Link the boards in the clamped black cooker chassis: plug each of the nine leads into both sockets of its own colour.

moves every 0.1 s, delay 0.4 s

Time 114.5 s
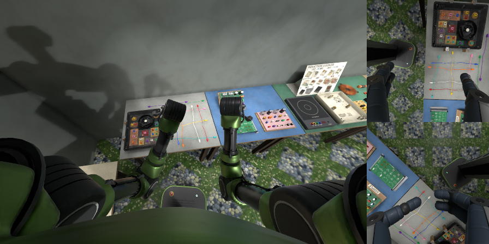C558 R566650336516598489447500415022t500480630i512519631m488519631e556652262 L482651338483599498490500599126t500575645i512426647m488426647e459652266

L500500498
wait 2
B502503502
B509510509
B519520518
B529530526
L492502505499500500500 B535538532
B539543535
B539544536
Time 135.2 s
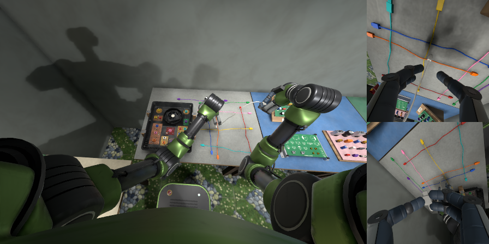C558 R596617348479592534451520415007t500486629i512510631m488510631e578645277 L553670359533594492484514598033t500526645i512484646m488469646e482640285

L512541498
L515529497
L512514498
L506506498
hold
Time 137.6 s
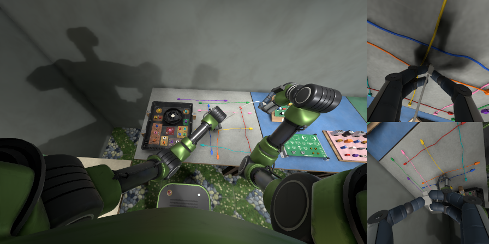C558 R596617348479592534451520415007t500486629i512510631m488510631e578645277 L559690359532595497477511597003t500513646i512492644m488494640e484640283

hold
R498513496 L493487504
R498530492 L487473510501501502500
R498551487499501502500 L483454518505504507500
R497564485499503504500 L483440523510509513500
R495574486499505507500 L487430525515513519500
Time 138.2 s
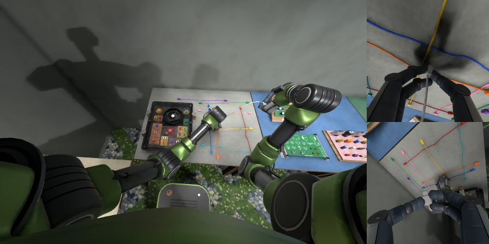C558 R596617348479592534451520415007t500486629i512510631m488510631e578645277 L559690359532595497477511597000t500511647i512491644m488502638e484640283

R493578490500506510500 L491426526518515523500
R490579496499507512500 L497424524520516526500
R487578502499508513500 L500424522521517527500
R485578507499509512500t500505498 L503423517520517526500
R484577510499508512500t500505497i500495497m500495497 L505423512519516525500
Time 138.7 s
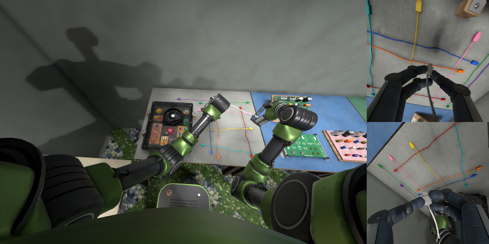C558 R595641343475591533447516417007t500486629i512510631m488510631e569652259 L553668368517598506487496599000t500511647i512491644m488503638e486637287

R485571509499507510500t500506497i500494497 L507428505515513520500
R488563507500505507500 L508435499512509515500
R493550504 L507449495507505508500
R496537502 L505462494
R498522500500501500500t500505498i500495498m500496498 L503477496501501501500
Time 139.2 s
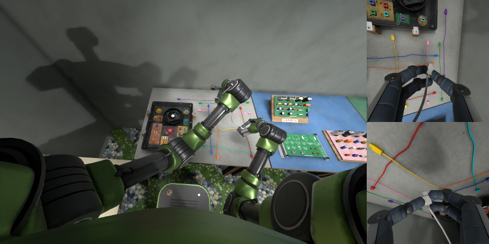C558 R589675346462586535436503423006t500486629i512510631m488510630e558655242 L553636377485593534518469593000t500511647i512491644m488503638e497628291

Rt500504498i500496498
L499496499
hold
hold
Rt500503498i500496498m500497499
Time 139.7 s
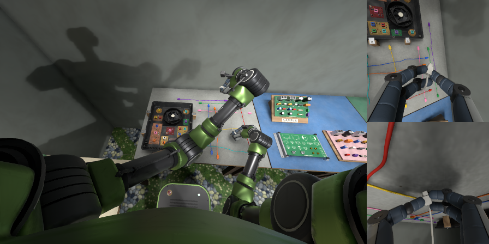C558 R587693348459584536433500425006t500487628i512510631m488510630e556655238 L556618376479588542527464589000t500511647i512491644m488502638e505621292

Rt500499500i500502499m500502500
Rt500495500i500507499m500508500
Rt500494501i500509500m500510501
Rt500494501i500508500m500510501
Rm500505501
Ri500502500m500502500
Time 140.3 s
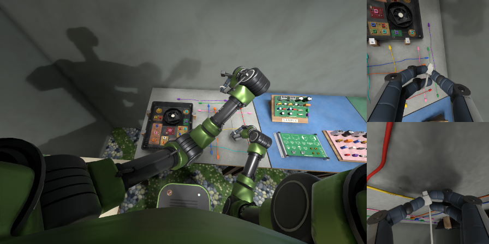C558 R587693347460584536433500426008t500485629i512511631m488510630e556655238 L556618376478588542527464589000t500511647i512491644m488502638e505621292

hold
R501494497
R506487493
R506475491495504499500
R502461494486510498500
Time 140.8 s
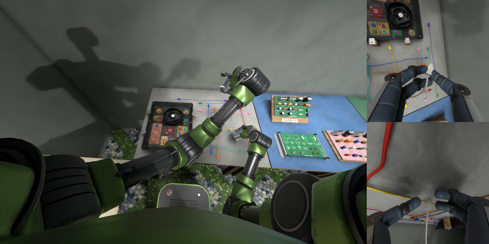C558 R587693347460584536433500426024t500479630i512520631m488520631e556655238 L556618376478588542527464589000t500511647i512491644m488503638e505621292

R496453499480519497500
R491453503479525497500
R489460504483526497500
R490468504489522498500
R492478502494514498500
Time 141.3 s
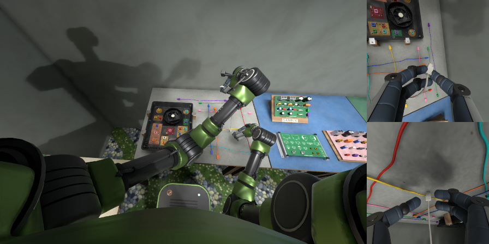C558 R589687345462586533430496428024t500479630i512520631m488520631e557655240 L556618376478588542527464589000t500511647i512491644m488503638e505621292

R495488501497507499500
hold
R499498500
hold
R499499499
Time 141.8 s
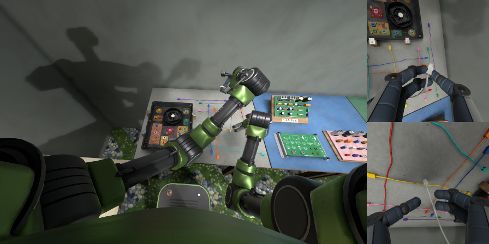C558 R586671346474594523411486456024t500479630i512520631m488520631e561654251 L556618376478588542527464589000t500511647i512491644m488503638e505621292

hold
hold
hold
R499499498
hold
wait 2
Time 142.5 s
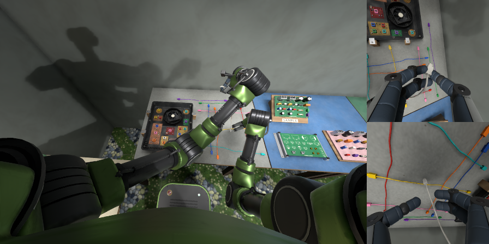C558 R585670347475594523410486458024t500479630i512520631m488520631e561654252 L556618376478588542527464589000t500511647i512491644m488503638e505621292

Rt500503502i500497501m500497501
hold
Rt500503502i500497501
Rt500503502i500497501m500497501
Rt500503502i500497501m500497501
Rt500503502i500497501m500498501
Rt500503502i500497501m500499502
Rt500503502i500497501m500500502
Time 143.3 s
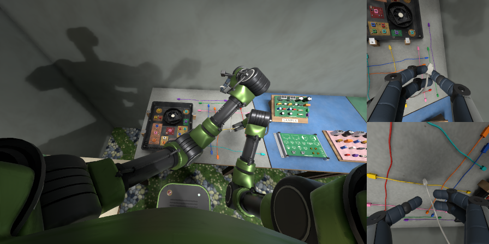C558 R585670346475594523410486458019t500481631i512517631m488517632e561654252 L556618376478588542527464589000t500511647i512491644m488503638e505621292

Rt500503502i500497501m500501502
Rt500501502i500497501m500502502
Rt500499503i500497501m500502502
Rt500497503i500497501m500502502
Rt500497503i500497501m500502502
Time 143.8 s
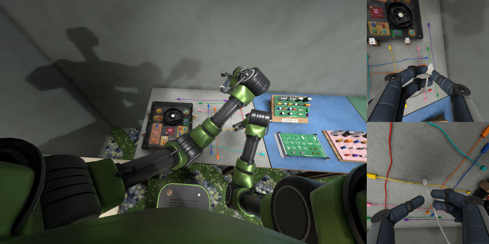C558 R585670346475594523410486458012t500486634i512513633m488515634e561654252 L556618376478588542527464589000t500511647i512491644m488503638e505621292

Rt500497503i500497501m500502502
Rt500497503i500497501m500502502
Rt500496503i500497501m500502502
Rt500496503m500502502
Rt500496503i500499502m500502502
Rt500496503m500502502
Rt500496503i500501502m500502502
Rt500497502i500501502m500502502
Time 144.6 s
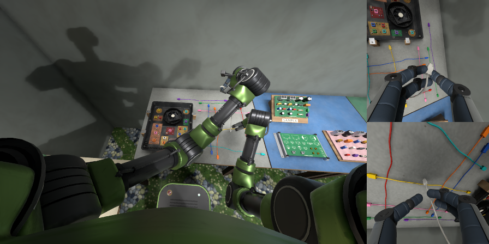C558 R585670346475594523410486458016t500480642i512506636m488520639e561654252 L556618376478588542527464589000t500511647i512491644m488503638e505621292

Ri500502502m500502502
Rt500499500i500502502m500502502
Ri500502502m500503502
Ri500502502
Ri500502502m500503502
Ri500502502
Ri500502502m500503502
R499501500500501500500i500506505m500504502
R499513501502504502500
R499528502505507504500
R498543505507511506500
R497549508508513507500
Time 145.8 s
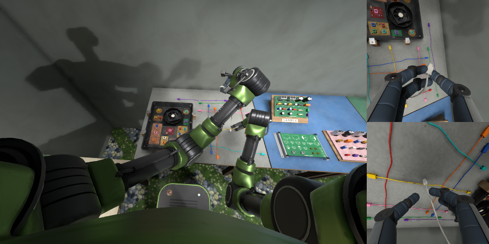C558 R585670346475594523410486458028t500474646i512511642m488528645e561654252 L556618376478588542527464589000t500511647i512491644m488503638e505621292

R493541512506510506500
R490528513
R491513510
hold
hold
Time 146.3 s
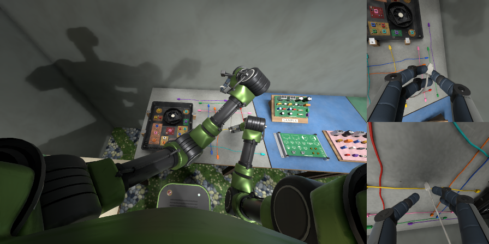C558 R585682349472591531407483467032t500474646i512516647m488531647e559655246 L556618376478588542527464589000t500511647i512491644m488503638e505621292

R499499500
hold
hold
Rt500519498i500481492m500485500
Rt500522497i500478490m500477494
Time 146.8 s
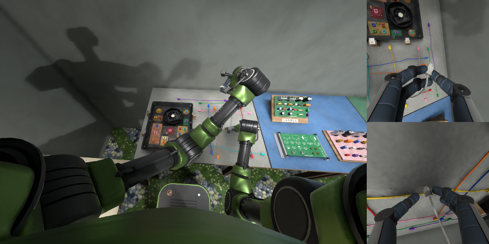C558 R582690352471589535406481471032t500474646i512516647m488531647e559655246 L556618376479588542527464589000t500511647i512491644m488503638e505621292

Rt500521496i500479489m500477493
Rt500521494i500479488m500478492
Rt500524491m500482493
Ri500479487
Ri500478487
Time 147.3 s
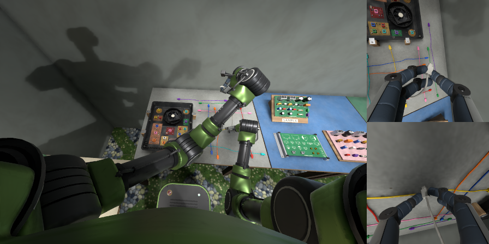C558 R582690353471589535406481471012t500485645i512507643m488521646e559655246 L556618376478588542527464589000t500511647i512491644m488503638e505621292

Rt500520491i500476486
hold
hold
R494486497 L488499496
R489471496 L475500493
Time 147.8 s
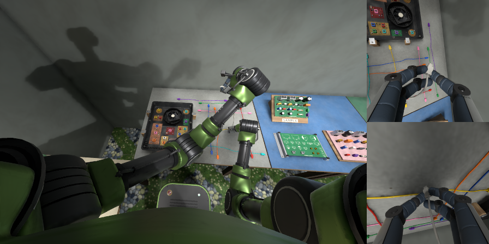C558 R582690353471589535406481471000t500489647i512510644m488498638e559655246 L556618376478588542527464589000t500511647i512491644m488503638e505621292

R482452493501498500500 L458501489499498497500
R476440491501496500500 L447501486498496495500
R469434489502492501500 L440501484496494491500
R463435487502489501500 L437502484494492488500
R456441484503487502500 L436503484493490485500
R449448481503485502500 L437504484492489483500
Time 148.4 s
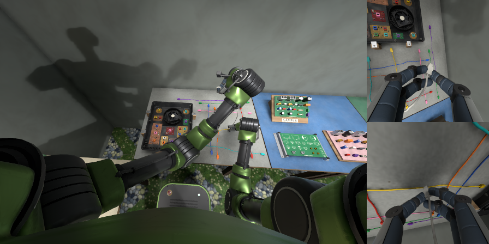C558 R580684352471589535406481471000t500489647i512510644m488498638e559655246 L551618375479588542527464589000t500511647i512491644m488503638e501625291

R441457479504484503500 L437506484491488481500
R435466477504483503500 L437508484491487479500
R431475475504483503500 L437511484490486478500
R429482475504483503500 L437514485490486478500
R428490475504483503500 L438517485490486478500
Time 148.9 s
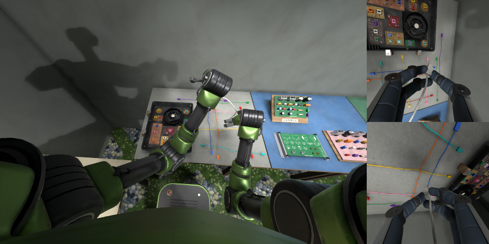C558 R564656346464587534412481456000t500489647i512510644m488497638e559654249 L524620368492594533510468594000t500511647i512491644m488503638e487635289

R428498476504483503500 L439519485490486479500
R429510479503484503500 L440521485490487479500
R431523483503486503500 L441523485491487480500
R437538488503487503500 L443525485491488481500
R444549492503489503500 L444527485492488482500
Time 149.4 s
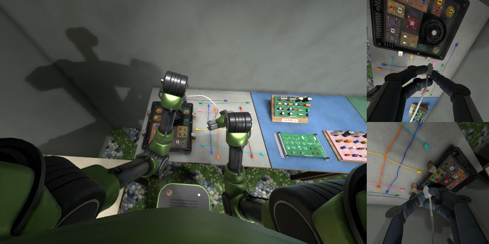C558 R536646336454584529426482435000t500489647i512510644m488497638e558655246 L498625362518596521482482597000t500511647i512491644m488503638e468644287

R453558496502492502500 L444527484493490484500
R461561498 L445528485494491486500
R471554500 L449525486496494490500
R481543500 L455523488497496494500
R488530500 L465518490
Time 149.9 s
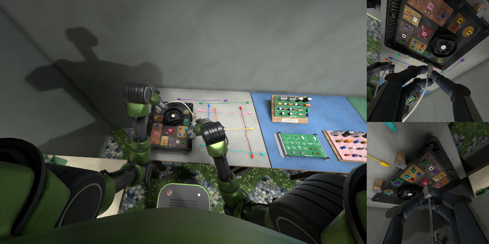C558 R510653330447581523440483422000t500489647i512509644m488497638e560655238 L477634356540590514464501593000t500511647i512491644m488503638e452650276

R493520499 L475513492
R497511499 L486507495
R499505499
hold
hold
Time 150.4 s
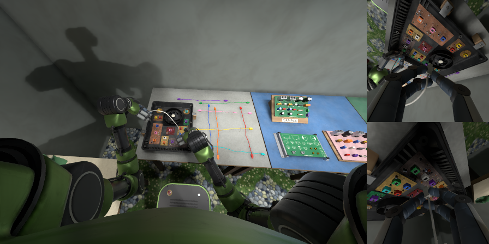C558 R496675330444580521444483419000t500489647i512509643m488497638e563654235 L455645351554583513456515588000t500511647i512491644m488503638e445653264

hold
hold
hold
R502500500 L501499499
hold
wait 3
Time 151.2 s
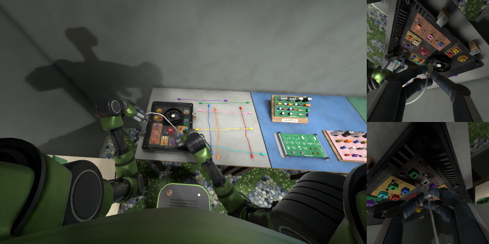C558 R495679330444580521444483419000t500489647i512509643m488497638e563654235 L450647349554583513455515588000t500511647i512491644m488503638e445653262

R498503499499498500500
R496507500498498500500
R496508500498500500500
R496507500499503500500
R497505499500505500500
R498503499500507500500
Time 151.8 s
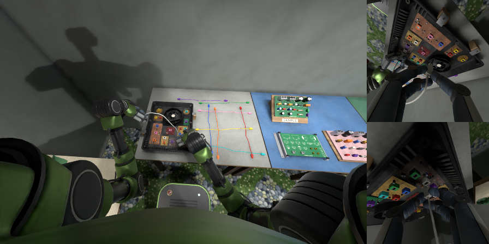C558 R495680330444580521445483419000t500489647i512509643m488497638e563654235 L450647349554583513455515588000t500511647i512491644m488503638e445653263

R500503499500509500500
R500503499500508500500
R500503499500499500500 L501500499
R501503499500489500500
R501503500500481500500
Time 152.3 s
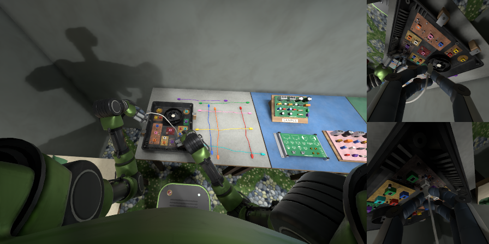C558 R493682330445581522442481421000t500489647i512509643m488497638e563654236 L450647349554583513455515588000t500511647i512491644m488503638e445653262

R501504500500481500500
R500505500500493500500
R500506499500506500500 L500499499
R500507498500510500500
R501509498
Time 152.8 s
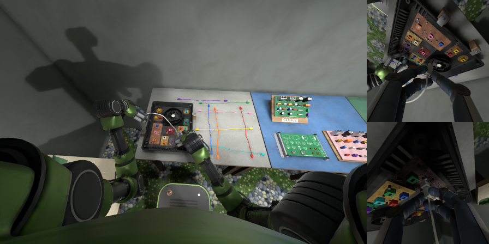C558 R493683330445581521443481420000t500489647i512509643m488497638e563654236 L451647349554583513455515588000t500511647i512491644m488503638e445654263

R501510499500502500500
R501511499500499500500
R501511499500498499500
R501512498
R501512498499499499500
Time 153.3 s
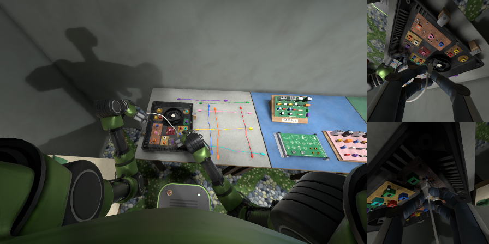C558 R493684331444580519445481419000t500489647i512509643m488497637e563654236 L451647349554583513455515588000t500511647i512491644m488503638e445654263

Rm500495497
R501507498m500493496
R501503498m500491495
R501502498m500489494
Rm500495497
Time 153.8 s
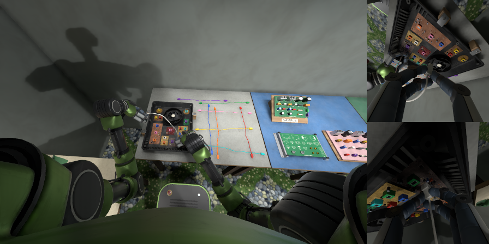C558 R493685331443580520446482418000t500490646i512510643m488497637e563654236 L451647349554583513455515588000t500511647i512491644m488503638e445654263

Rm500498498
hold
hold
hold
hold
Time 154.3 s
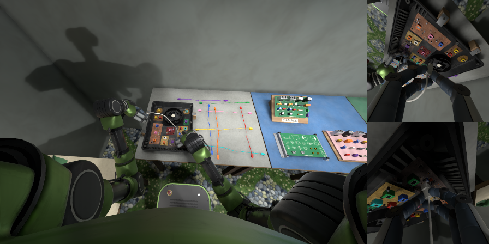C558 R493685330444580519446482418000t500489647i512510643m488495637e563654236 L451647349554583513455515588000t500511647i512491644m488503638e445654263

hold
hold
R501501499
R501499499
R501498499
